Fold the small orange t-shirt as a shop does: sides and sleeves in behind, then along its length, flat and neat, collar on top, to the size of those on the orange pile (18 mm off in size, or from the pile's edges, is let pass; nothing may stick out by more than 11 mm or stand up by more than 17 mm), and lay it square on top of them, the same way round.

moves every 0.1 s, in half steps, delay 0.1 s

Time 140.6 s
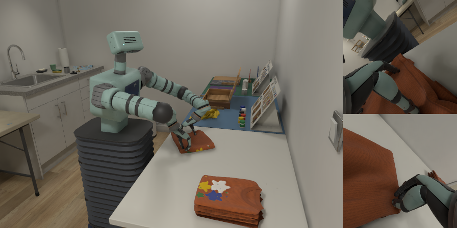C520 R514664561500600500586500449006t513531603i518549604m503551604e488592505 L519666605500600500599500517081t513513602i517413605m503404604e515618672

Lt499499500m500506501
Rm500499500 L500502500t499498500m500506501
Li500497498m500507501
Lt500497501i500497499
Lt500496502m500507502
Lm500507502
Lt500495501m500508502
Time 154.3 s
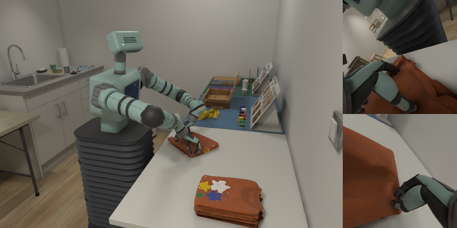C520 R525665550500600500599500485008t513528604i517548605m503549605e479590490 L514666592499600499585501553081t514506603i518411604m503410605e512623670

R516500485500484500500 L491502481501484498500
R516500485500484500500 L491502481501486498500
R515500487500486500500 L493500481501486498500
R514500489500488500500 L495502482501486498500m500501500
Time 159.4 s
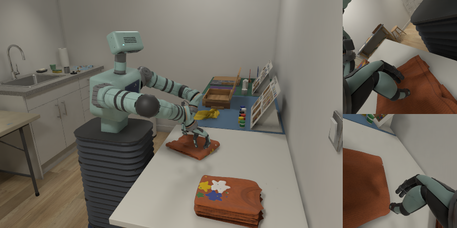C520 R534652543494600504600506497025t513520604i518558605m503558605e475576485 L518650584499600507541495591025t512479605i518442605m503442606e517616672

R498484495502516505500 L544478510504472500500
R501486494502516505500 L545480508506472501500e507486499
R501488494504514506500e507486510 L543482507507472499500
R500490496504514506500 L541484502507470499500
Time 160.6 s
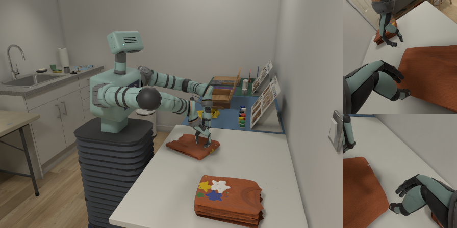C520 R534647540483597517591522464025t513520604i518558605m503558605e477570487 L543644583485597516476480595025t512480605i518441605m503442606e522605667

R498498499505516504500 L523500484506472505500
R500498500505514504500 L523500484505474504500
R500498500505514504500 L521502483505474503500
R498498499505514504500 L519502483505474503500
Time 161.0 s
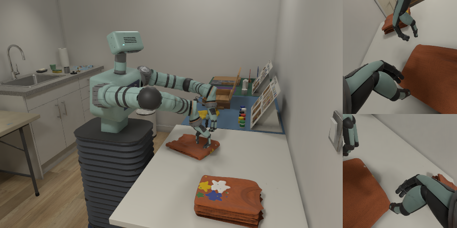C520 R534648540482596523585527455025t513520604i518558605m503558605e477570488 L549644580477596517457474586025t512480605i518441605m503442606e524602662

R497500501505512504500 L519504483505474504500
R497500501505512504500 L519504483505476504500
R498498499505512504500 L519504483505476504500
R500498500505512504500 L517506482505478503500
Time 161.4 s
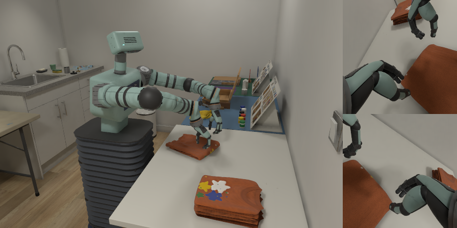C520 R534648541481594528579532448025t513520604i518558605m503558605e478570489 L553646576470594516442469575025t512480605i518441605m503442606e525601655

R499500502505510504500 L516506481505478503500
R497500501505510504500 L514508480505478504500
R497500501504510502500 L511506481505480504500
R497498501502506501500 L507502490502488501500
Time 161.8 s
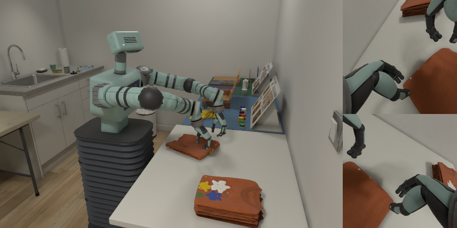C520 R535648541480592533573536443025t513520604i518558605m503558605e478570489 L558648571464592514431463563025t512480605i518441605m503442606e526599647

R497498501 L501498498
hold
hold
hold
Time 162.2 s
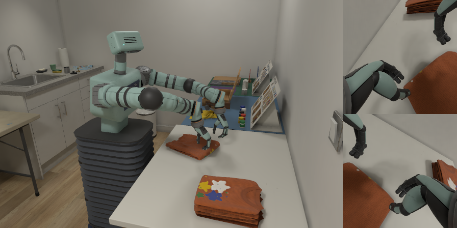C520 R534649541481592534572537441025t513520604i518558605m503558605e478570489 L559649570463592513428462559025t512480605i518441605m503442606e526599645

R500498500 L497498501
R502502501 L500502500
R504508502 L504508497
R506514501 L504514495
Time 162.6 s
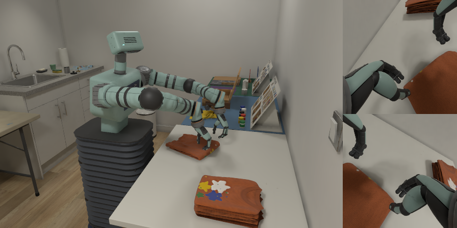C520 R535649541481592534572537441025t513520604i518558605m503558605e478571489 L559649570463592513428463559025t512480605i518441605m503442606e526600645

R507516499500502500500 L504516495
R507518499 L505518498
R506520501 L504520497
R504522502 L504522497
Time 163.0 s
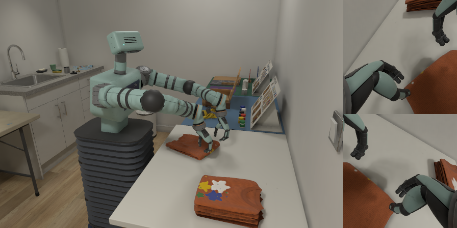C520 R537653540481592535571537440025t513520604i518558605m503558605e480574491 L560653569463592513428462559025t512480605i518441605m503442606e525602642

R502524501 L501524498
R500522500 L498524499
R498522499 L499522502
R497520501 L499520502
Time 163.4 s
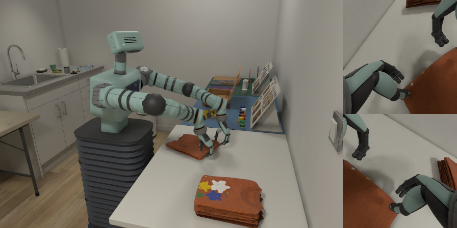C520 R538659540481592534571537441025t513520604i518558605m503558605e481578492 L561659568463592513428462559025t512480605i518441605m503442606e524605641

R499518502 L497518501
R497516501 L497514501
R497512501 L497510501
L497504501
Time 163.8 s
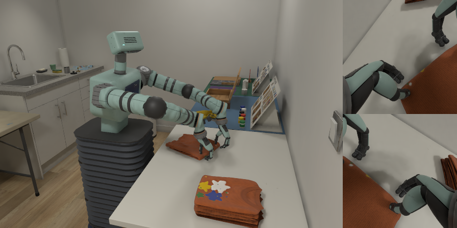C520 R538664540481592535571537441025t513520604i518558605m503558605e481581492 L561664568463592513428462559025t512480605i518441605m503442606e523607640

hold
hold
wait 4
R496498503 L496496505
R494498504 L493496506500502500500
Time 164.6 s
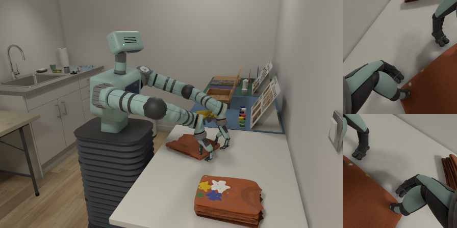C520 R538665540481592534571537440025t513520604i518558605m503558605e481582492 L561665568463592513428463559025t512480605i518441605m503442606e523607639

R491496505 L492498507
R490496507 L492498507499500502500
R491498509 L489496508
R491498509 L489496508498500499500
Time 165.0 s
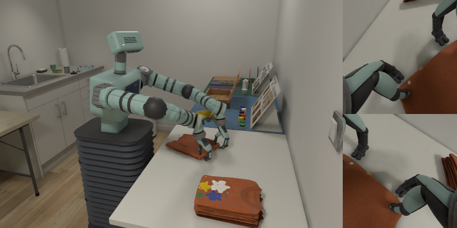C520 R537665541481592534571537440025t513520604i518558605m503558605e481582492 L560665569462592513429462559025t512480605i518441605m503442606e523608641

R490496507 L489498508
R490496507498498499500 L490496507498500499500
R493498506 L491496505
R493498506 L493498506499500497500
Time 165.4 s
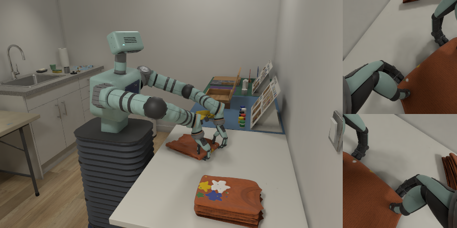C520 R535665543481592534572537441025t513520604i518558605m503558605e482581492 L558665570463592512429463560025t512480605i518441605m503442606e523608645

hold
L496496503500500500500
L497496501
hold
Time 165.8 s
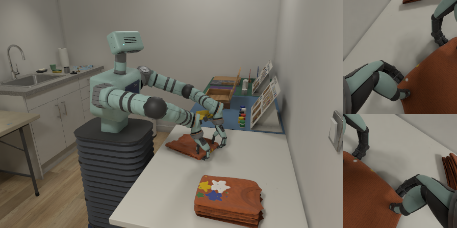C520 R534665543481592534572537441025t513520604i518558605m503558605e482581493 L558665571464592512428464560025t512480605i518441605m503442606e523609646

R497496501499502497500
R497496501497502496500 L497498501499500497500
R500496500495500496500 L497498501495500496500
R500498500494500493500 L497496501494500493500
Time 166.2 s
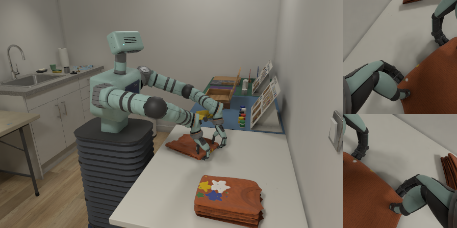C520 R534665543483593533572535440025t513520604i518558605m503558605e482581493 L558665571465593511428465560025t512480605i518441605m503442606e523609646

R497498501494500493500 L498496499494500493500
R497498501494500493500 L498498499496500494500
R500498500494500493500 L500498500495500496500
L499498502
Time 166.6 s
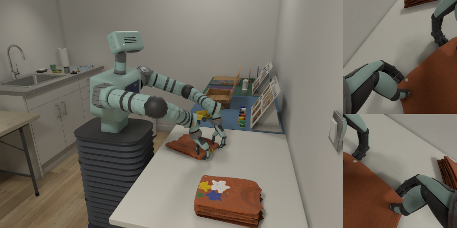C520 R535665543488595529574528438025t513520604i518558605m503558605e482581493 L558665571469595508426471561025t512480605i518441605m503442606e523610648

hold
hold
Rt500503500i500497500m500498500 Lt500496500i500502501m500504500
Rt500505500i500495500m500495500 Lt500493500i500504501m500506500
Ri500495500 Li500505500m500506500
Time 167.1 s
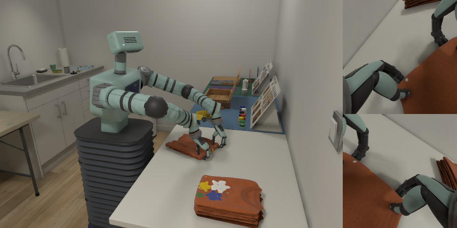C520 R535665543489595528574527438025t513520604i517558605m503558605e482581493 L558665571470595507426472562024t512479605i518442605m503443606e523610649

Rt500504500i500495500m500495500 Lt500494500i500507500m500506500
Rt500504500i500495500m500495500 Lt500494499i500507499m500507499
Rt500504500i500494500m500495500 Lt500494499i500507499m500507499
Rt500505500i500494500m500495500 Lt500494499i500507499m500507499
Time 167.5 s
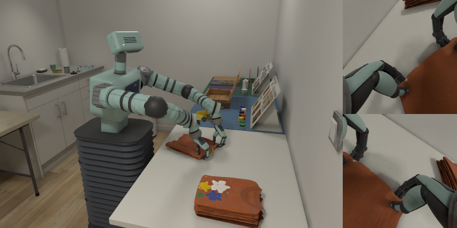C520 R535665543489595528574527438015t513525605i518552606m503552605e482581493 L558665571470595507426472562012t513473605i518448606m503449606e523610649

Rt499505500i500493500m500494500 L497498501t500494500i500505500m500506500
Rt499506499i500493499m500494499 Lt500494500i500505500m500506500
Rt499507499i500492498m500493499 Lt500499499i500506499m500507499
Rt500505499i500492498m500493499 Li500507499m500507499
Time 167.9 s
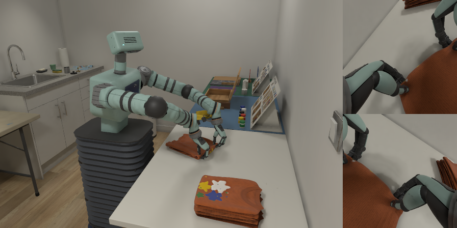C520 R535665543489595528574527438007t513527605i518546606m503547606e482581493 L558665571470595507426472562005t513472606i518453606m503455606e523610649

R497498501t500503499m500493499 Li500507499
Rm501493499
Rt500516495i499492497m501495497 Lt500488497i499504498m501504498
Rt502528490i498486494m501492495 Lt501477492i498510495m501507495
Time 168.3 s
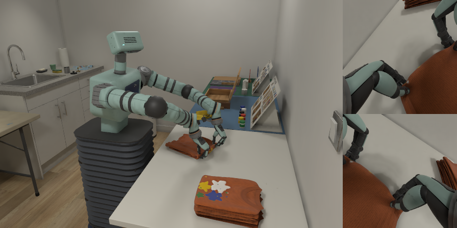C520 R535665543489595528574527438004t514525606i518541605m503542607e482581493 L558665571470595507426472562004t513476605i518458605m503460606e523610649

Rt503535484i497481490m501490493 Lt503467486i498517491m502510493
Lt503467484i499519490m502511493
Rt503534484i498480489 Lt503468485m503510494
Lt503468485
Rm501489494 Lm502511494
hold
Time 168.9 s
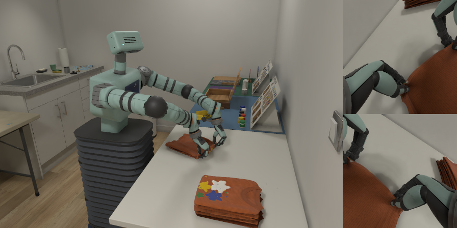C520 R535665543489595528574527438001t514529605i517542606m503542606e482581493 L558665571469595507426472562000t514472605i517458605m503460606e523610649

hold
Li498520490m502512493
Ri498479489
Lt503468485
Lt503467484
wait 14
R497490501498500499500 L497490501499500497500
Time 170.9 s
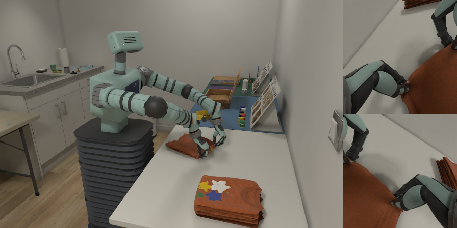C520 R535665543489595528574527438001t514529605i518542606m503542606e482581493 L558665571470595507426472562000t514472605i518459605m503461606e523610649

R495482502 L496480503498500495500
R495476502497500496500 L494474504497500496500
R494472504 L494472504497500496500
R494470504497500496500 L494470504495498496500
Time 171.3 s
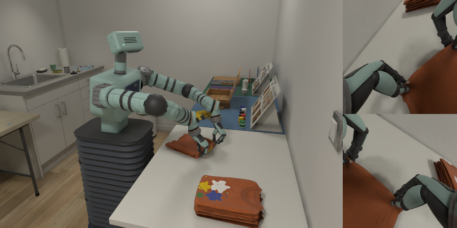C520 R534661543490596527574525438001t514529605i518543606m503543606e482579493 L558662571472596506426475562000t514472605i518459605m503461606e523609651

R494468504495500496500 L493468506495498496500
R494466504495500496500e499474502 L492466507497500496500
R491464505495500496500e500472504 L493464506496500494500
R490460507495500496500 L492460507496500494500
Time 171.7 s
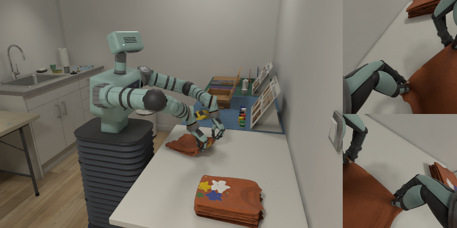C520 R533655544493597524575521437001t514529605i518543606m503543606e482574493 L557655572476597503424479562000t514472605i518459605m503461606e524607655

R489460508494500495500 L489458508495500496500
R487460509494500493500 L488458507494500495500
R489458510494500493500 L488458507494500493500
R489458508495500496500 L489458508496500494500
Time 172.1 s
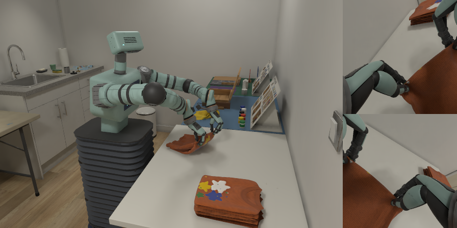C520 R531646546498598520576515436001t514529605i518543606m503543606e481567494 L555646573480598498424486563000t514472605i518458605m503461606e524603660

R490460507495500496500 L489458508495500496500
R490460507495498496500 L489460508495500496500
R490462507495500496500 L490464507495500496500
R490466507495500496500 L491466505495500496500
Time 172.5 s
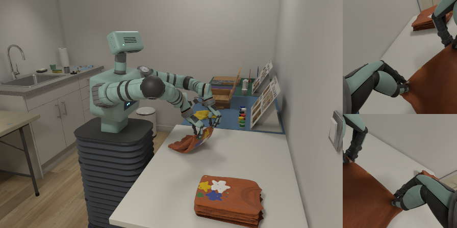C520 R530638547501599517577510436001t514529605i518543606m503543606e480561495 L553638575485599495423491563000t514472605i518458605m503461606e524600664

R492468507495500496500 L493468506497500496500i497520489
R493472506497500496500 L491470505497500496500
R494474504497500496500 L491472505497500496500
R492474503497500496500 L493476506
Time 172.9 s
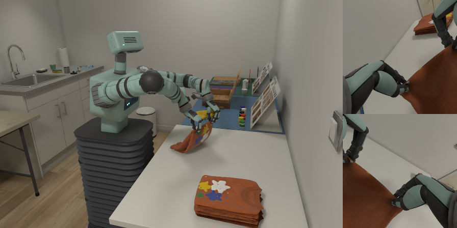C520 R529632548505599514577505436001t514529605i518543606m503543606e479556496 L552632576488599492423495563000t514472605i518458605m503461606e524597666

R492478503 L494478504499500497500
R495486502
L497494501
hold
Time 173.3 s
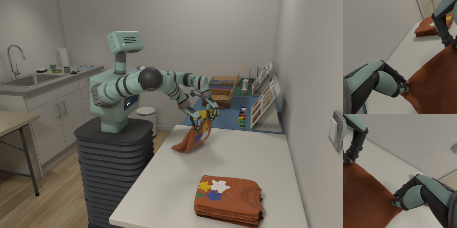C520 R528628549506599513577504436001t514529605i518543606m503543606e478553496 L551629576489599492423497563000t514472605i518458605m503461606e524595668

hold
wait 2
R497488501499500497500 L497488501498500499500
R497478501 L496480500
R497474501497498496500 L495478502499500497500
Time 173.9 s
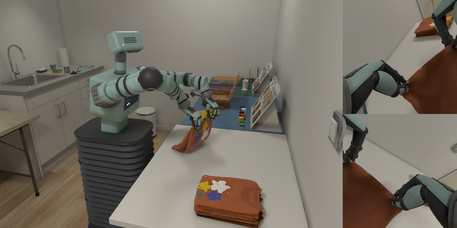C520 R528628549506599513577503436001t514529605i518543606m503543606e478552497 L551628577489599491423497563000t514472605i518458605m503461606e524595668

R497474501 L495478502499500497500
R497472501499498497500 L496476500499498497500
R496472498497498496500 L497476501498498499500
R496470498 L496474500496498498500
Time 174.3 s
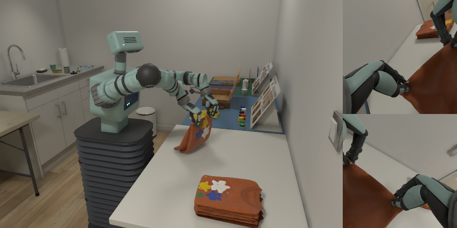C520 R528622549508599512578501437001t514529605i518543606m503543606e476549496 L551623577491599490422499563000t514472605i518458605m503461606e525592668

R498466499497498496500 L496470500
R498464499497498496500 L497468501499500497500
R498464499497498496500 L497468501497498496500
R499464497497496496500 L496466500497498496500
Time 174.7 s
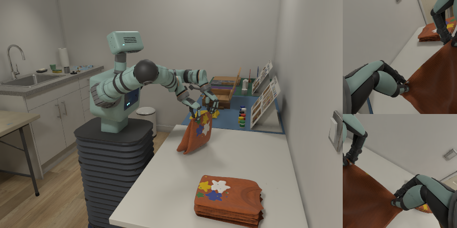C520 R528616548510599510579498438001t514529605i518543606m503543606e474545496 L550618577492599489422501562000t514472605i518458605m503460606e525589669

R501460494497492496500 L496464500497498496500
R504460491497490496500 L496462498497494496500
R508460488497490496500 L499462497497490496500
R511460485497488496500 L499462497497488496500
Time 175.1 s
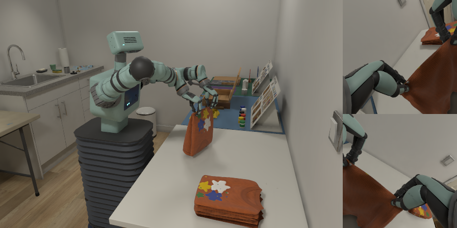C520 R529608547513599508582494443001t514529605i518543606m503543606e470542494 L550610577495599486420505560000t514472605i518458605m503460606e525585669

R515462483496488494500 L498462495497488496500
R517464483496488494500 L498464495498490495500
R517466483497488496500 L501464494498490495500
R517470483498488495500 L501466494497490496500
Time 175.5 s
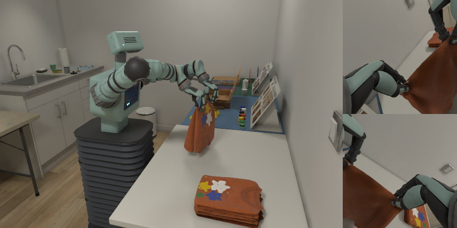C520 R532601544515599507586491449001t514529605i518543606m503543606e466542490 L551604576499599484416508553000t514472605i518458605m503460606e526580667

R517474483498488495500 L501468494497490496500
R516476485498486495500 L502470492497486496500
R516478485498486495500 L502474492498484495500
R515482487499488497500 L502476492498484495500
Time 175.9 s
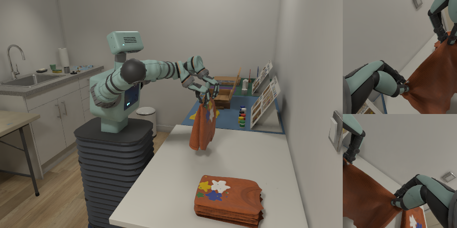C520 R537594540518598507590487459001t514530605i518543606m503543606e463544486 L552596574503598482411511545000t514472605i518458605m503460606e526575665

R515484487499490497500 L502478490498486495500
R515486487498490495500 L502480490498486495500
R515486487498490495500 L502480490498486495500
R514486489499490497500 L502482492499488497500
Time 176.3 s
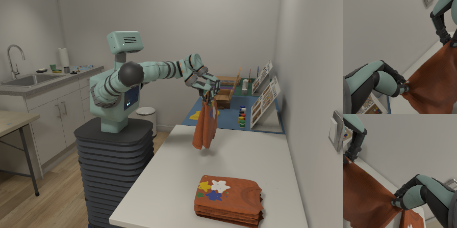C520 R541591537520598508593484468001t514530605i518543606m503543606e462546484 L553592571509598482407515534000t514472605i518458605m503460606e526571661

R513488491499492497500 L503484493499490497500
R507492494499496497500 L500490496499494497500
hold
hold
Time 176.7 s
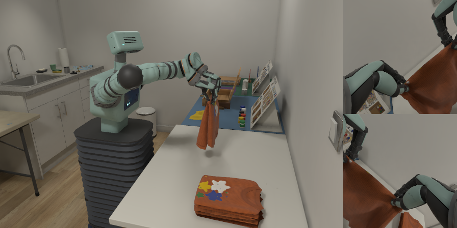C520 R544590534521597508595482473001t514530605i518543606m503543606e461547482 L554589570513597482405517527000t514472605i518458605m503460606e526568657

hold
L499496502
hold
R497498505
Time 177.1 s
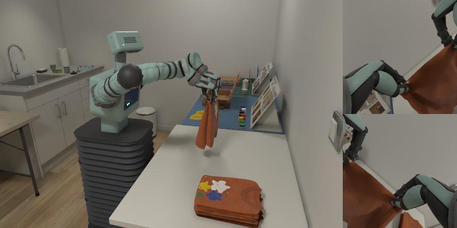C520 R544589535521597508595482473001t514530605i518543606m503543606e461547482 L554589570513597482405518527000t514472605i518458605m503460606e526568657

hold
hold
hold
hold
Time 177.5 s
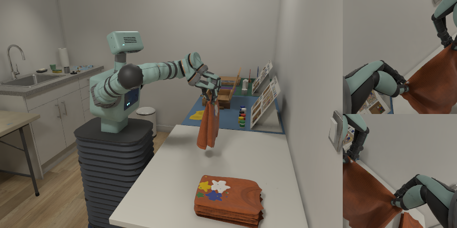C520 R544590535521597508595482473001t514530605i518543606m503543606e462547483 L554589570513597482405518527000t514472605i518458605m503460606e526568657

hold
hold
hold
hold
